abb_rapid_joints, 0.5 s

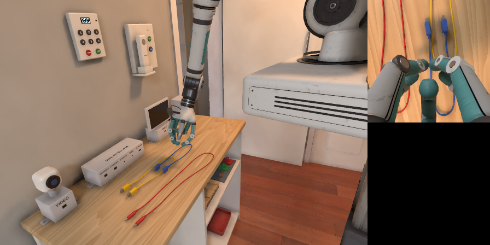R joints 6 56 106 57 32 -10, 539 66 100, 2 45 -89, 66 -68 -32, 24, tips 0 -14 146, 14 -4 147, 14 20 147, 13 -17 94, -23 -7 147. Torso joints 868. Base. Camera -38 570 512, 67 -63 -39, -71 -70 -9
MoveAbsJ [5.7,56.0,106.5,57.3,32.0,-10.0], vmax, fine, tool0;
g_MoveTo 23.8;
Set_thumb [0.0,-14.1,146.5];
Set_index [13.8,-4.2,146.6];
Set_middle [14.4,19.6,146.9];
Set_ring [12.5,-17.2,93.6];
Set_little [-23.2,-7.4,146.5];
Set_torso [867.7];
Set_base [0.0,0.0,0.0];

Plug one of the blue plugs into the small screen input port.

MoveAbsJ [-2.7,61.2,98.6,42.8,31.7,3.9], vmax, fine, tool0;
g_MoveTo 24.1;
Set_index [13.7,-4.1,146.7];
Set_middle [14.2,19.3,146.8];
Set_ring [12.6,-17.3,93.3];
Set_little [-23.2,-7.3,146.6];
Set_base [-0.1,0.2,0.0];
